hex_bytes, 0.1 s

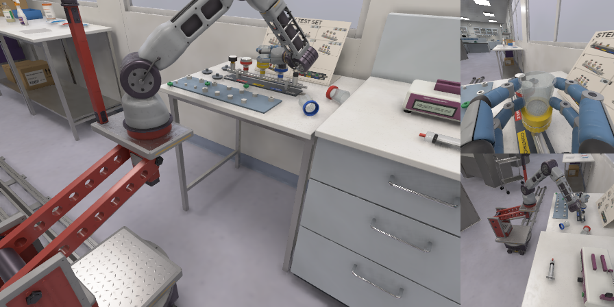R 158 307 1295, -52 12 85, 85 -4 53, 49, tips 19 -32 146, 18 33 146, -18 28 146, -18 -29 146. Base. Camera 1316, 0 55 83, 100 0 0

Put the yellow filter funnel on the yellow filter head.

7EF800802800800800BA1800800800800800800800800800800800800800800800
